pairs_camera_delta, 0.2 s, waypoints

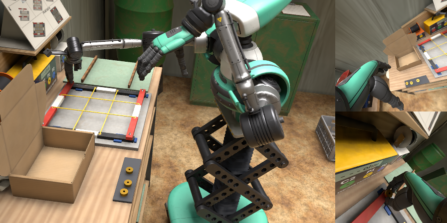R -430 -147 1567, -9 83 56, -32 -55 77, 17, tips 14 30 124, 24 62 126, 6 61 124, -10 43 56, -22 41 51. L -12 -105 945, -9 83 55, 98 -2 20, 96, tips 15 12 123, 21 -106 124, 4 -106 125, -13 -107 122, -28 -104 102. Base. Camera 1701, 9 -83 -55

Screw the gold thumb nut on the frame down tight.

R: position x=+0 y=+0 z=-1 rotation rx=-0.1 ry=+0.0 rz=-0.1 grip=-15 thumb thumb_x=+5 thumb_y=+10 thumb_z=-3 index index_x=-1 index_y=-7 index_z=-2 middle middle_x=-1 middle_y=-3 middle_z=-1 ring ring_x=+0 ring_y=+0 ring_z=+0 little little_x=+0 little_y=+0 little_z=+1 | L: position x=+0 y=+0 z=+0 | base forward=+0 left=+0 turn_left=+0.0
